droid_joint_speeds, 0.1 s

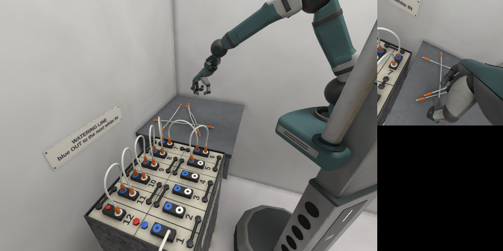R joints -44 25 101 30 14, 444 401 1114, -26 -4 -97, 82 51 -24, 18, tips 16 23 107, 17 70 108, 6 44 75. Torso joints 744. Base. Camera -342 736 1479, 80 -27 -54, -32 -95 -1

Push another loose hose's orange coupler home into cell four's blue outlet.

[0.01, 0.02, -0.02, 0.01, 0.00, 0.81, 0.000, 0.000, 0.000, 0.000, 0.000, 0.000, 0.000, 0.000, 0.000, 0.000, 0.235, -0.005, -0.50]
